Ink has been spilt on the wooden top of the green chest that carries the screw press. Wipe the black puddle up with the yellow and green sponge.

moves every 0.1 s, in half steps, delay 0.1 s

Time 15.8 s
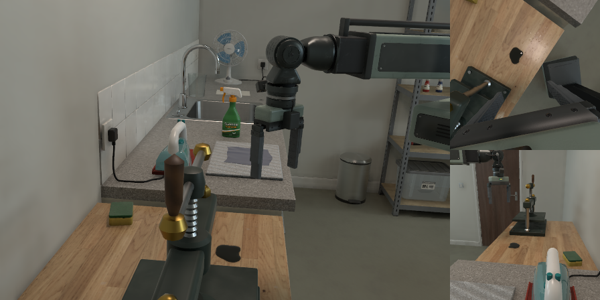C518 R533589494501600501575499566110e557522500

hold
R487500507500496502500
R466500519502490502500
R441500533502482504500
R419500545503474506500
R409498554505472507500
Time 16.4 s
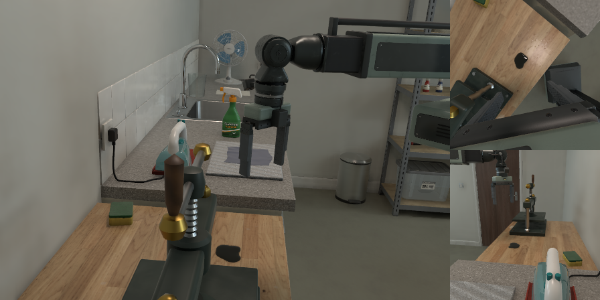C518 R524589499498600501568500573110e551522502

R404498555505470507500
R405498553505470509500
R407498553505470509500
R407498553505470509500
R405498553505470509500
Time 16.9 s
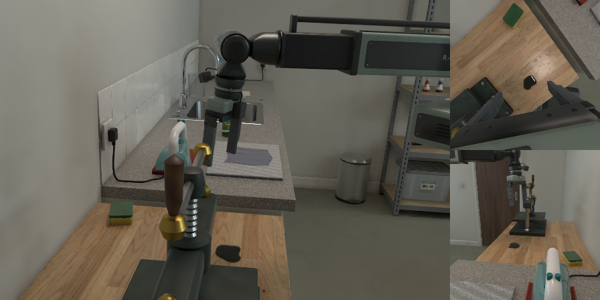C518 R499588513492600504545500589110e531522512

R405498553503472510500
R405498553503472510500
R405496553503470508500
R405496553503470508500
R405494553501470510500
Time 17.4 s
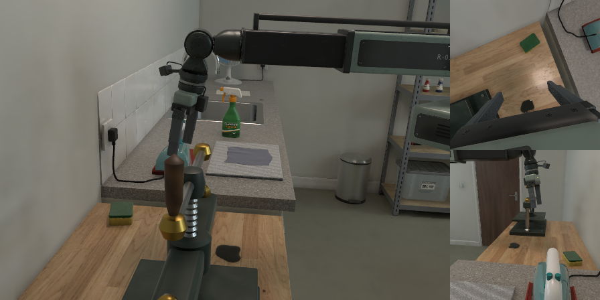C518 R476588526485599503522500598110e511522525

R407494553501470510500
R407494552501470510500
R405496551501472510500
R405496553501476508500
R407496553499480506500
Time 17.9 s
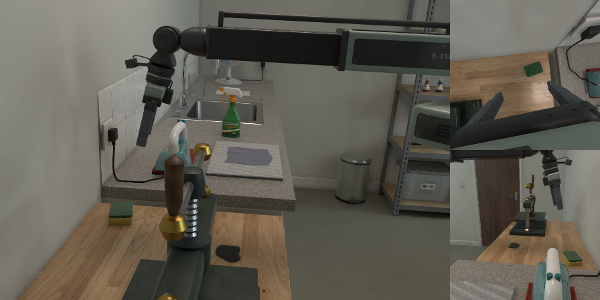C518 R448587542477597498492500600110e490522540

R417496546499488506500
R436496536
R462498521
R485498509
hold
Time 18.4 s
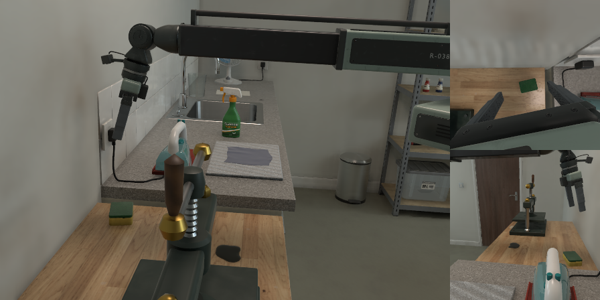C518 R431587551475597496484500599110e473522551

hold
hold
hold
R500500500
R500506500
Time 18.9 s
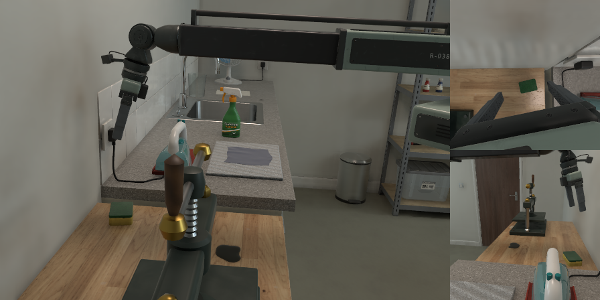C518 R431587552474597496485500599110e473522552

R500516500e498516500
R500528500e498528500
R500538500e498538500
R500548500e496544500
R500556500e492546499
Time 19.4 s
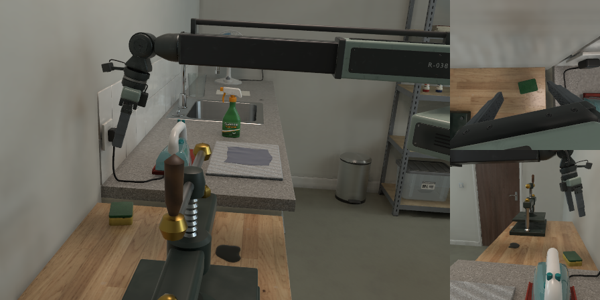C518 R431593552474597496485500599110e473527552

R500558500e492544499
R500558500e494544499
R500554500e498544500
R500556500e498544500
R500556500e498544500
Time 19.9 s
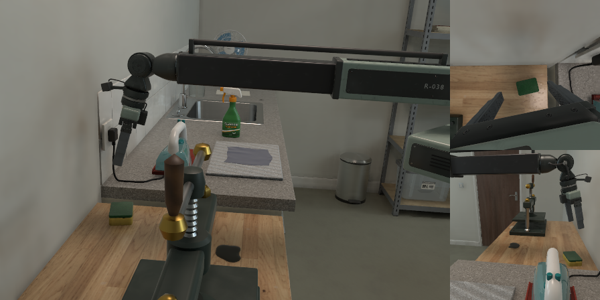C518 R431606552475597496485500599110e472540551

R500556500e498544500
R500554500e498544500
R500556500e498544500
R500554500e498544500
R500556500e498544500
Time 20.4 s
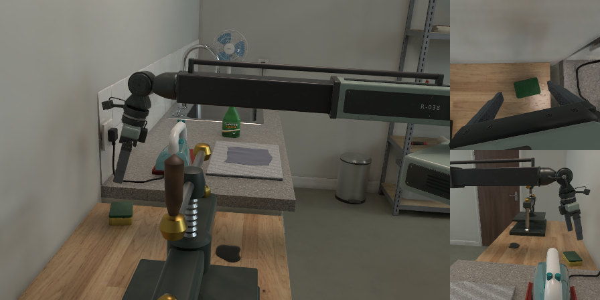C518 R431619552476597496485500599110e472552551

R500554500e498544500
R500554500e498544500
R500556500e498544500
R500554500e498544500
R500550500e502544500
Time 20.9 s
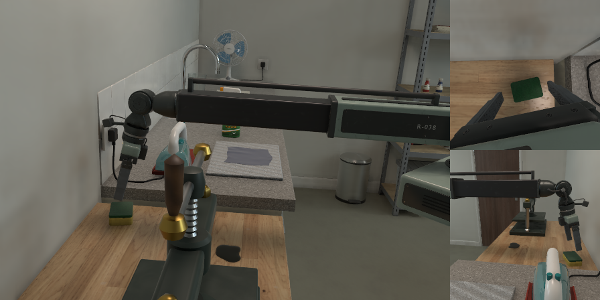C518 R431631552476597496485500599110e472565551

R500540500e506542501
R502526500e504526500
hold
hold
R500498500
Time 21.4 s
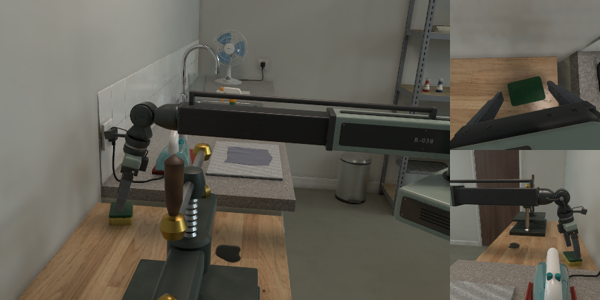C518 R431638552474596496485500599110e473574551

hold
hold
hold
R500510500e498510500
R500524500e498524500
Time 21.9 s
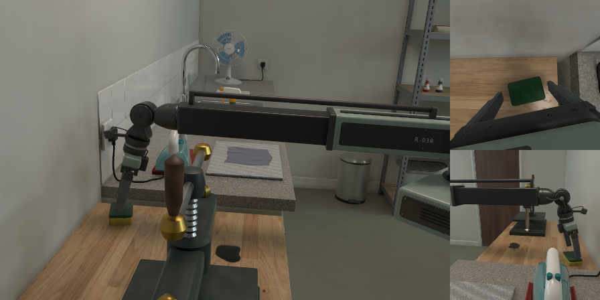C518 R431638552474597496485500599110e473573552

R500540500e498538500
R500544500e498544500
R500540500e500540500
R500524500e498524500
hold
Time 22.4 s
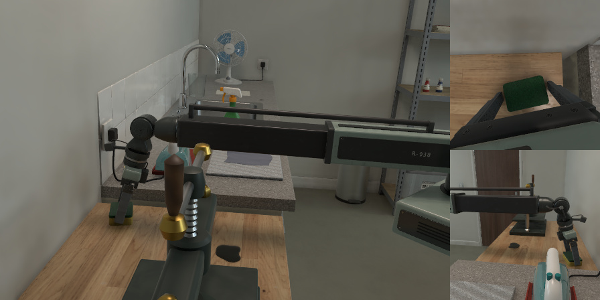C518 R431648552474597496485500599110e473583551

hold
hold
hold
R500500500500500500470
hold
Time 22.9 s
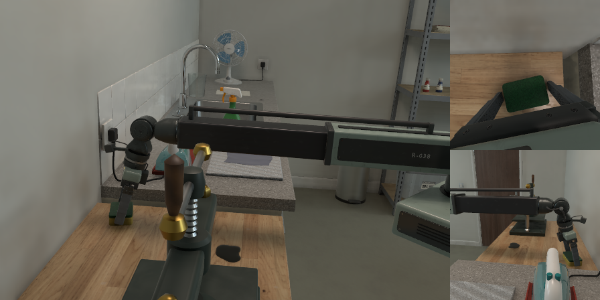C518 R431648552474597496485500599110e473583551

hold
hold
hold
hold
R500500500
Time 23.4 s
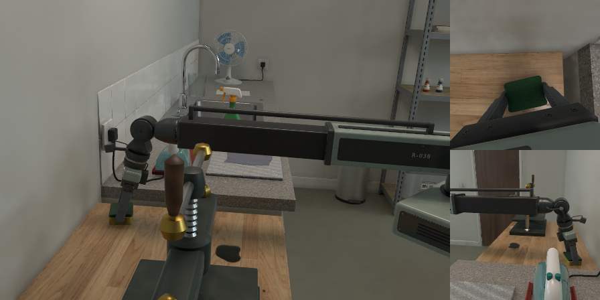C518 R431648552474597496485500599081e473583551

hold
hold
R500496500
R500484500e498484500
R500472500e498472500
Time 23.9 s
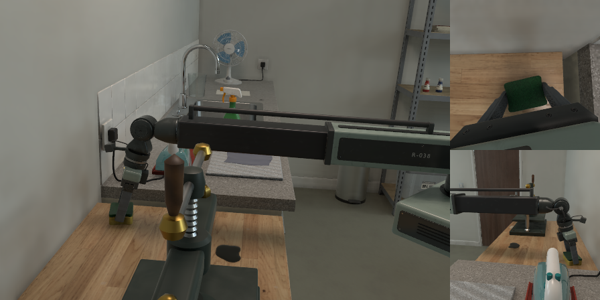C518 R431648552474597496485500599081e473583551

R500472500e498472500
R500484500e498484500
hold
hold
R523500486500502500500
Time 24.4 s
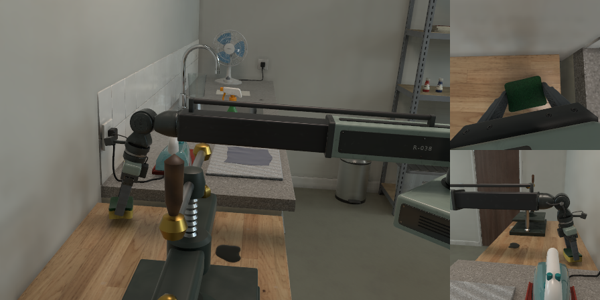C518 R431643552474597496485500599081e473578551

R547498472500504500500
R572498457500508500500
R587500448500510500500
R596500443500512500500
R598500441500512498500
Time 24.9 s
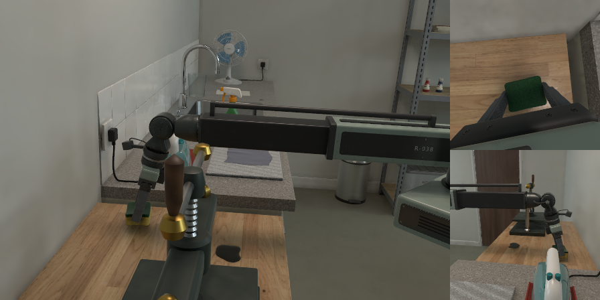C518 R448643542473596498491500600081e487578543

R598500441500510498500
R596500443498510498500
R596500443498512498500
R596502443500512498500
R598500441500512498500
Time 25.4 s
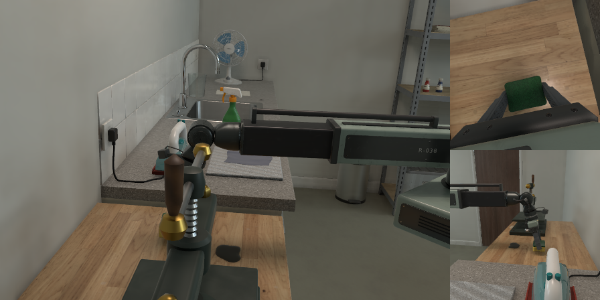C518 R474643526474596501502500600081e514578528

R594500443500510500500
R579500453498508500500
R558502465498506498500
R530502483
R509502495500502498500
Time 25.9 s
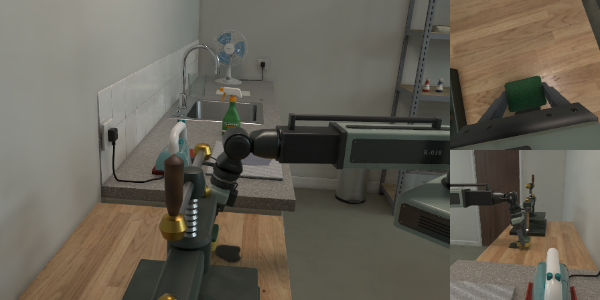C518 R494643514474596503510500600081e536578515

hold
hold
hold
R500510500e502510502
R500524500e502524500
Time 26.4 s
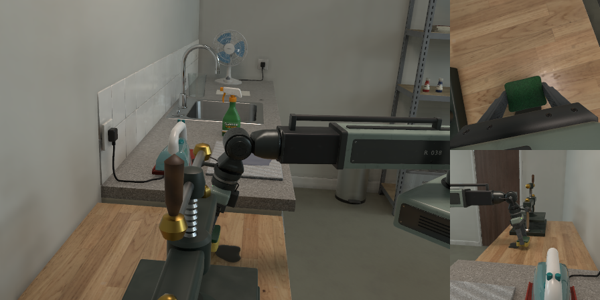C518 R494643514474597503510500599081e536578514

R500532500e502534500
R500528500e502530500
R500516500e502516500
hold
hold
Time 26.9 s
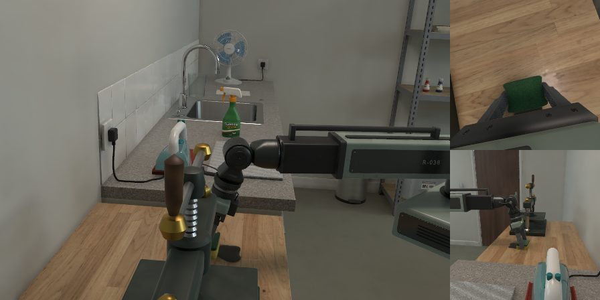C518 R494649513474597503510500599081e536585514

hold
R520500498
R541500496
R559500495
R565500494
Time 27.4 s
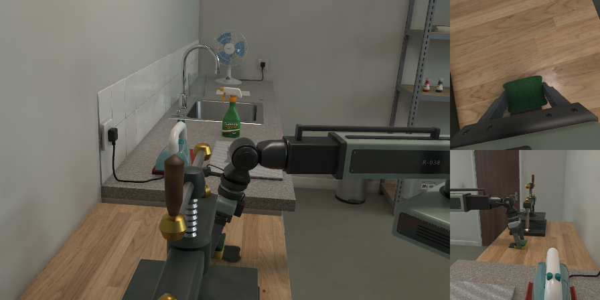C518 R500649513474596503510500599081e540585514

R567500492
R567500492
R561502490
R549502487
R526502478
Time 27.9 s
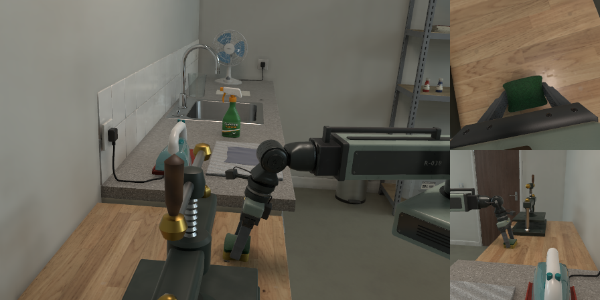C518 R516649511474596503510500599081e557585513

R501500472
R474502479
R452500494
R438500502
R433500506
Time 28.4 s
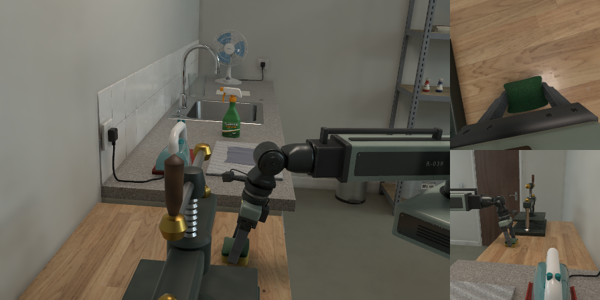C518 R512649507474597503510500599081e555585509

R439500506
R447500505
R468500501
R486500501
hold
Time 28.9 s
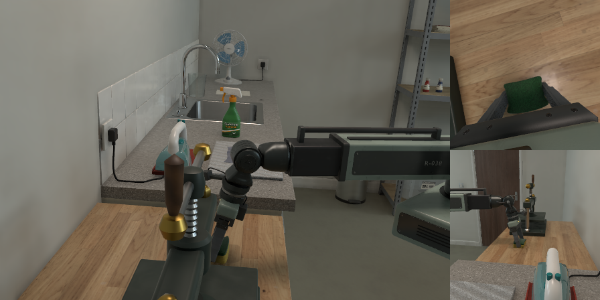C518 R500649508475597503510500599081e541585510

hold
R498498500
R498490500e502490500
R498476500e500476500
R498466500e500468500
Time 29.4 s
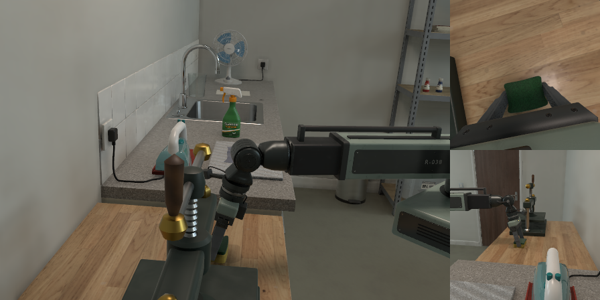C518 R499648508475597503510500599081e541584510

R500470500e500472500
hold
hold
R500500498
hold
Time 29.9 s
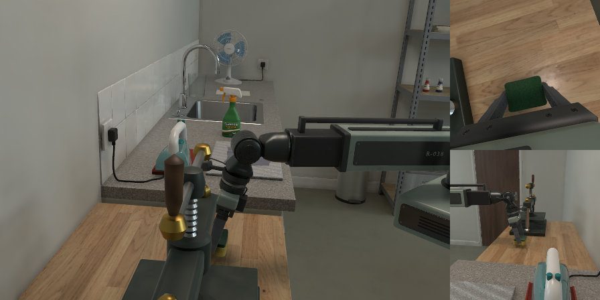C518 R499643508474597503510500599081e541579510

hold
R481500514500498500500
R457500528500494500500
R434500542500492500500
R419500551500492502500
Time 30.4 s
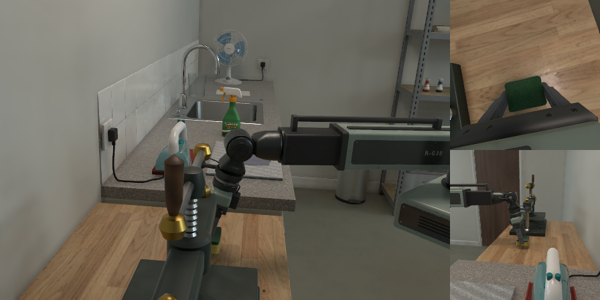C518 R493643512475597502508500600081e537579512

R410500558500492502500
R408498558500490500500
R408498558500490500500
R410498558502490502500
R410500556502490502500
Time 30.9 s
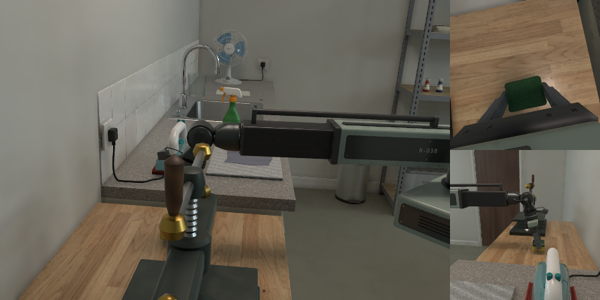C518 R469643527475597499499501600081e513578526

R410500558500490502500
R410500558500490502500
R410498558500490502500
R410498556502492502500
R415498554502492502500
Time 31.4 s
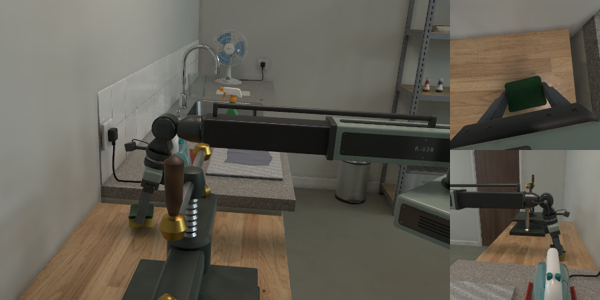C518 R445643543475597497489500599081e489579541

R429498546500492500500
R447498533500494500500
R472498517
R491500505
hold
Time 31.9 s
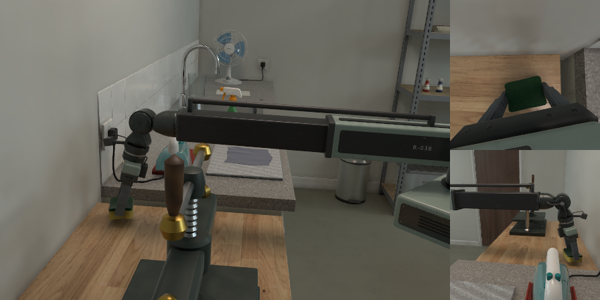C518 R431643552475597496484500599081e472578552

hold
hold
R500508500e502508500
R500520500e502522500
R500528500e502528500
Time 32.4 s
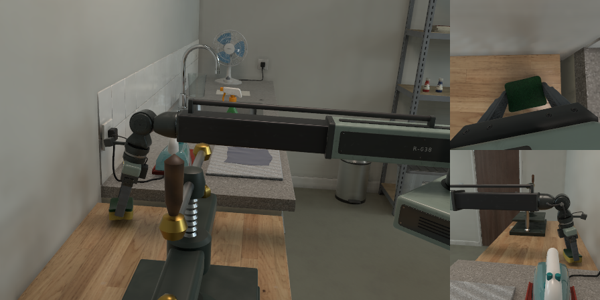C518 R431645552475597496484500599081e473579551

R500522500e502522500
hold
hold
R500498500
hold
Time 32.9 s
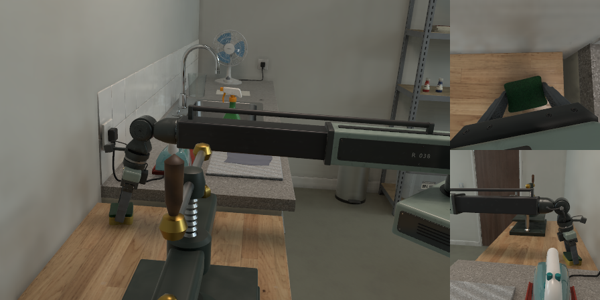C518 R431648551475597496484500599081e473583551

hold
R500500500500500500529
hold
hold
hold
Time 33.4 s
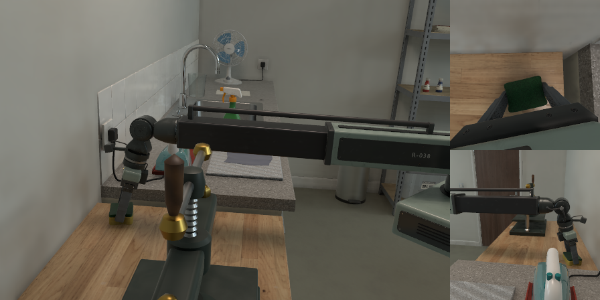C518 R431648551475597496484500599081e473583551

hold
hold
hold
hold
R500496500
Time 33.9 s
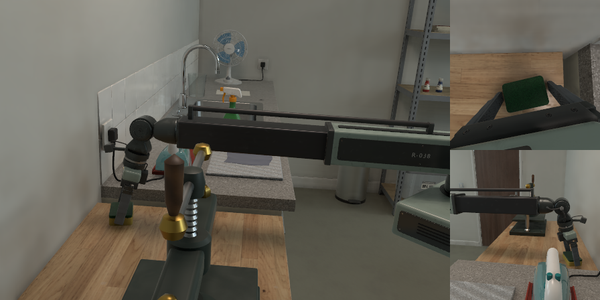C518 R431648551475597496484500599110e473583551

R500486500e502486500
R500470500e502470500
R502454500e504460500
R502444500e510454501
R500442500e508454501
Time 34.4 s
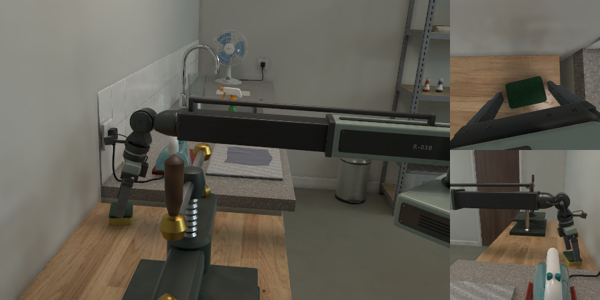C518 R431641551474597496484500599110e473578551

R500442500e506456501
R500444500e504456500
R500442500e502456500
R500444500e502456500
R500452500e496456500
